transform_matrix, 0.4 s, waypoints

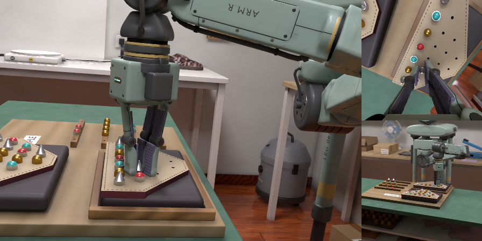R 633 230 69, 0 0 -100, -88 -47 0, 13. Camera 671 789 258, -16 -96 -21, -99 15 9
matrix: 0.469 -0.883 0.003 0.633 -0.883 -0.469 0.003 0.230 -0.001 -0.004 -1.000 0.069; gripper: 0.013

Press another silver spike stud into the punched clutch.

matrix: 0.465 -0.885 0.002 0.633 -0.885 -0.465 -0.001 0.230 0.002 -0.002 -1.000 0.069; gripper: 0.028
